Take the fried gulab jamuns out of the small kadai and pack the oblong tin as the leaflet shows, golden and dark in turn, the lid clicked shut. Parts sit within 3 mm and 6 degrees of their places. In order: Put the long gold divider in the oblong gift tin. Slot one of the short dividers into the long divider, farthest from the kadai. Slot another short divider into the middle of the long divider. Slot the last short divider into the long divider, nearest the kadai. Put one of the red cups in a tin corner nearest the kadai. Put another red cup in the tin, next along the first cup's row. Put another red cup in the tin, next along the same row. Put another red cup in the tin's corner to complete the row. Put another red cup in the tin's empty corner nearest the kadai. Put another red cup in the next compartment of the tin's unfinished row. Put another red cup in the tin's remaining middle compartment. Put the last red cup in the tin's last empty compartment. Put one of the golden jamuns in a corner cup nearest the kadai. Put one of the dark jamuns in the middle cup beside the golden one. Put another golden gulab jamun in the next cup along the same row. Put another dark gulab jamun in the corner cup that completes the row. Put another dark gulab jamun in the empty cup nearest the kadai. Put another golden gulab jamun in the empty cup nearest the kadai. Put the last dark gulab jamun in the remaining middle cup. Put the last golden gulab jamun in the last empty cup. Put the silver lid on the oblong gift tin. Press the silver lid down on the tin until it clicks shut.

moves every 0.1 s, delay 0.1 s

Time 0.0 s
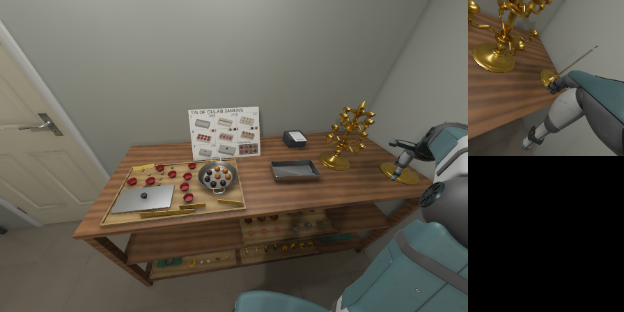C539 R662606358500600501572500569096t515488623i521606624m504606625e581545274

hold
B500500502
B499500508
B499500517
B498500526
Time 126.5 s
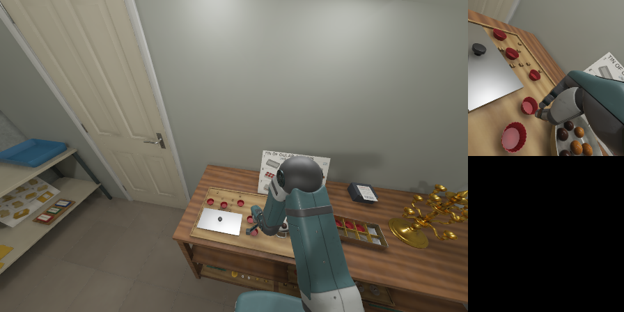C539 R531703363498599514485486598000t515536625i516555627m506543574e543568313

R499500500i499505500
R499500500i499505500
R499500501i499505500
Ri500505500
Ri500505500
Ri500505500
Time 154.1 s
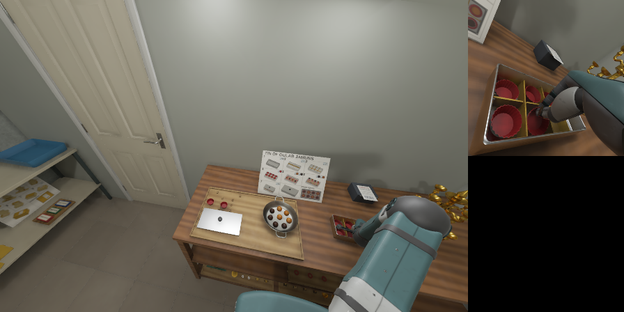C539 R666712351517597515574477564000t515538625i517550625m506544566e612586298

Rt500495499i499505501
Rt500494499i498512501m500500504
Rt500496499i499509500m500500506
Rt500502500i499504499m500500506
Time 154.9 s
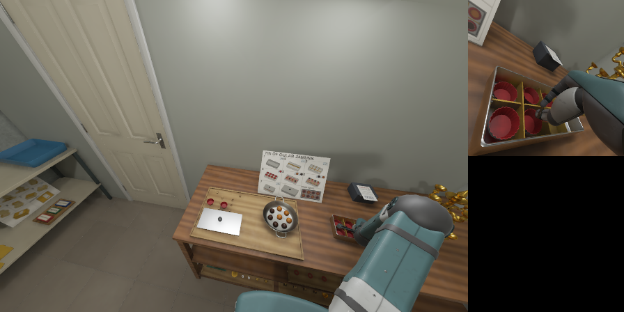C539 R666709351517597515574477564000t515535624i516558625m506543573e611585298

R481466505499497501500
R462475511498493502500
R444488516498490502500
R435497519497488503500
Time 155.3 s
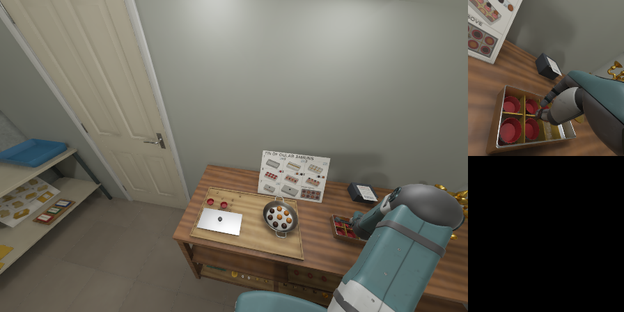C539 R655697354515598514569480569000t515536624i516558625m506543574e604573296

R432500520497487503500
R431500520497487503500
R430500521497486503500
R430501521497486503500
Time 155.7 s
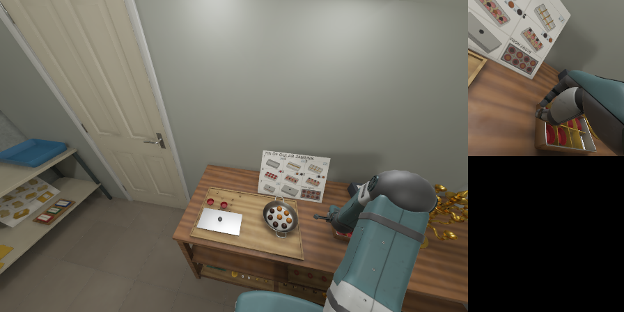C539 R627697361509599512556485581000t515536624i516558625m506543574e592568301

R430501521497485503500
R430500521496485502500
R429500521496484502500
R429500522497484502500
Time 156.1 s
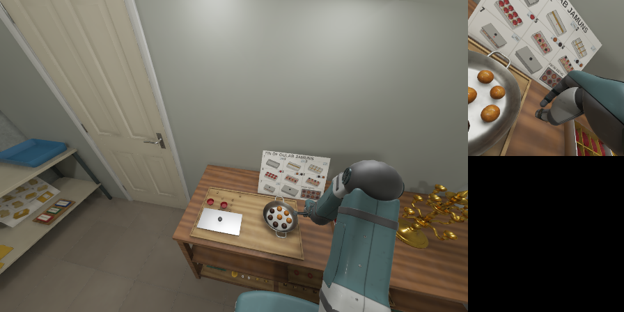C539 R599697369504600508537491592000t515536624i516558625m506543574e579565307

R429500522497485502500
R428500521496485502500
R428500520496484501500
R428500521496484501500
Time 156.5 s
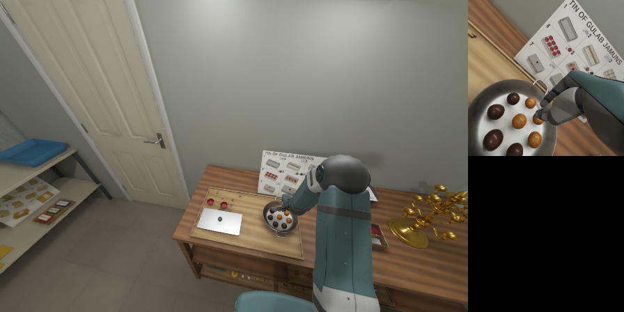C539 R570697377501600503516496599000t515536624i516558625m506543574e565565311

R428500521496485501500
R428500520496486501500
R427500520497486501500
R427500520497487500500
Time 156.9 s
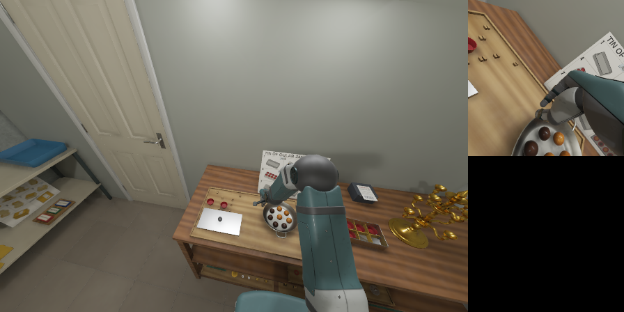C539 R542697385500600497494503600000t515536624i516558625m506543574e551567313

R428500520496487500500
R429500520496488500500
R430502519497488500500
R436506516498490500500
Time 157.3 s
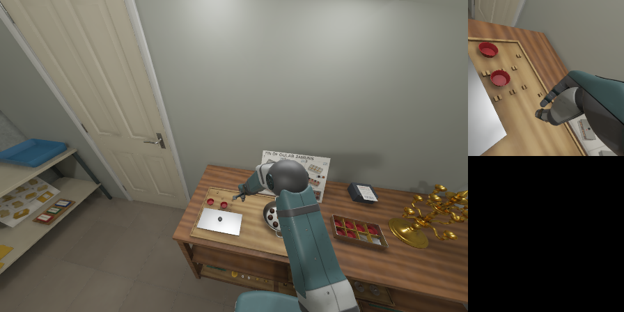C539 R513697393502600492476508597000t515536624i516558625m506543574e537573316

R444510514498492500500
R456512511498494500500
R468513508499495500500
R482508504
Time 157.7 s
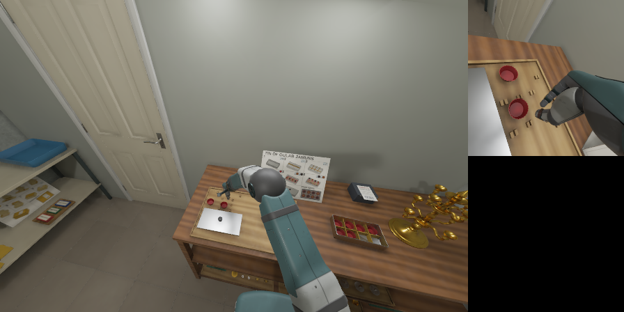C539 R492701398504599489465512593000t515536624i516558625m506543574e527583319

R494503501500499500500
hold
hold
R493509498500499500500
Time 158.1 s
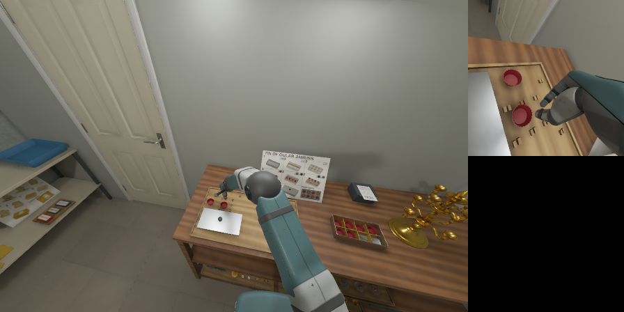C539 R489703399504599488464512592000t515536624i516558625m506543574e524587320

R488518497500498500500
R490523498
R495522499
R499519500
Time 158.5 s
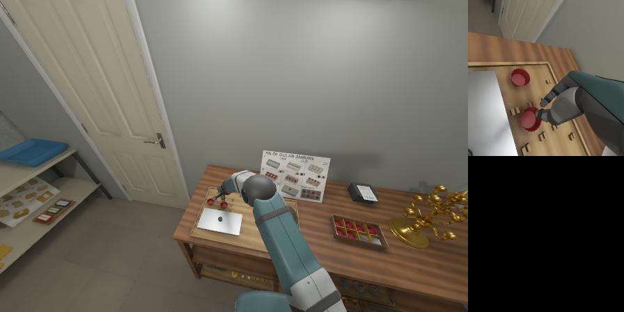C539 R486710398505599488462513592000t515536624i516558625m506543574e522591321

R500514500
R500508499
hold
Ri500501501
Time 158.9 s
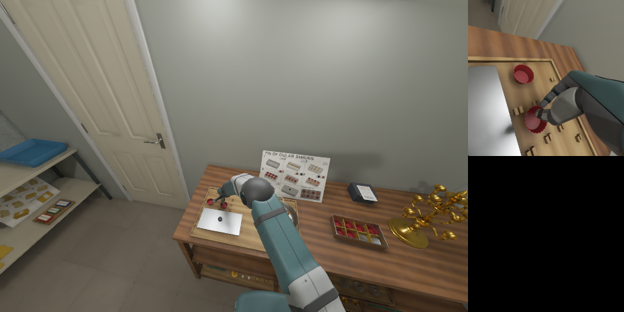C539 R485714399504599489462512592000t515536624i516557625m506543574e521596323

hold
Rt500505500i500497501
Ri500496500
Rt500505500i500495500
hold
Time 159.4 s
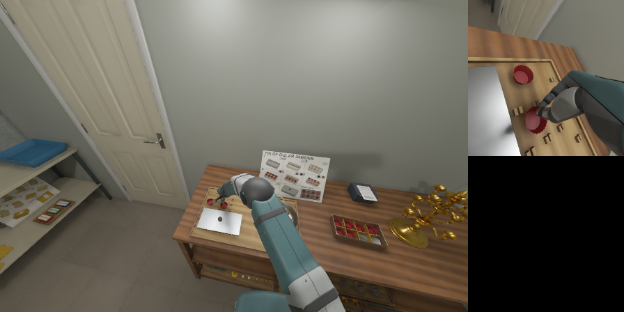C539 R485714399504599489462511592000t515539624i516555626m506543574e521596323

R501502498t501504498i501494498m500500499
R501490498t501505498i501494498m500500497
R502474499t501507498i501493498
R510457497501501500500m500500497
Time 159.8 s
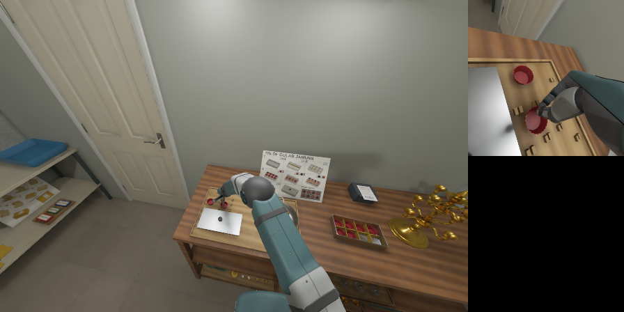C539 R486711398504599489462512592000t515540624i516552626m506544572e522594322

R523452494501503500500m500500497
R542462489501507501500i501493498m500500497
R559477484502509501500
R568490482502511501500m500500498
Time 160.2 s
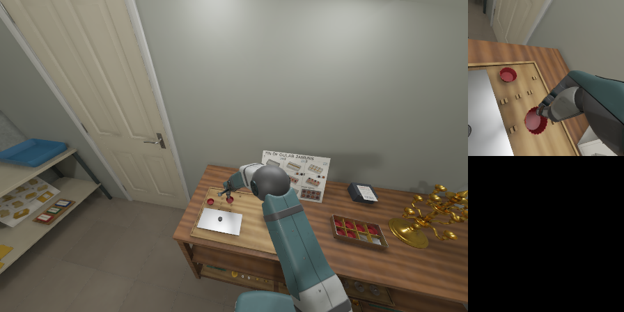C539 R498695395503600491469509594000t515540625i517552626m506544568e528578317

R570497481502511500500
R570500481502512500500
R571501481503513500500
R573501481503514500500
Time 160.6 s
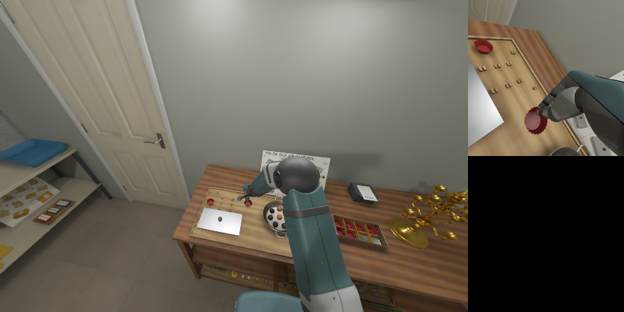C539 R526693387500600495485505599000t515540625i517552626m506544567e541567313

R573500481503514500500
R573500481502515500500
R573501481502515499500
R573500481503515499500
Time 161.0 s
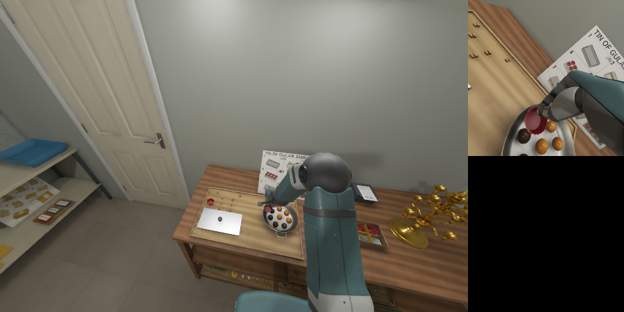C539 R555693379499600499506501600000t515540625i517552626m506544567e554563310

R573500480503516499500
R573500480503516499500
R573501480503516499500
R574501480503516498500
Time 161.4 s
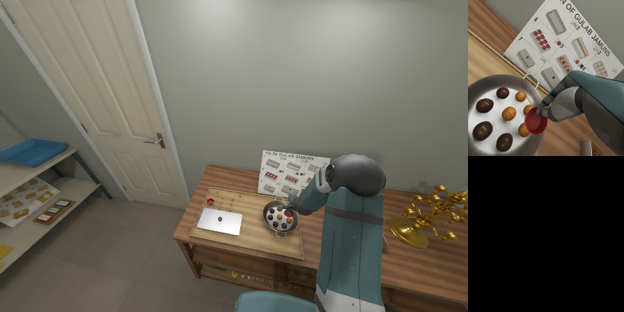C539 R584693372500600504528496596000t515540625i517552626m506544567e568561307

R574500480502516498500
R574500480502516498500
R573500480503515498500
R573501479503515497500
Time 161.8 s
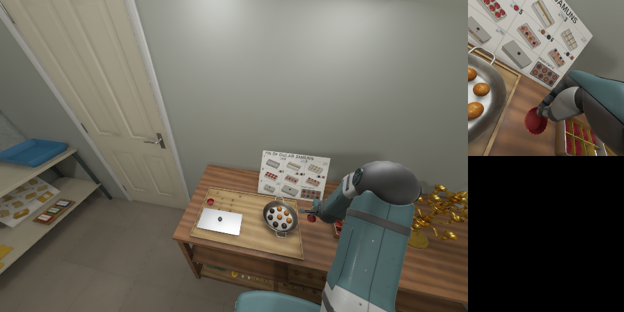C539 R613693364503600507549492587000t515540625i517552626m506544567e582562303

R573500479502514497500
R573500479502514498500
R573500479502514498500
R572501479502513497500
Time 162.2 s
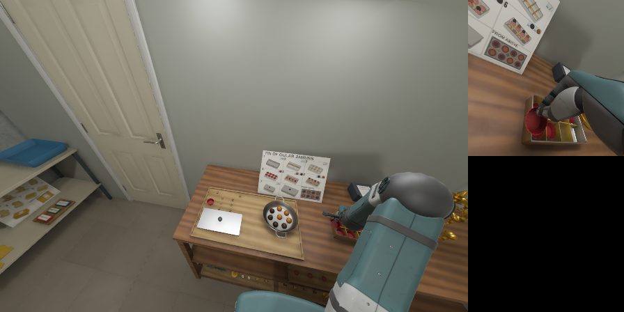C539 R643693356507599509566488574000t515540625i517552626m506544567e594566298

R571503479502512497500
R565507481502510497500
R556512484502509497500
R544515487501506497500
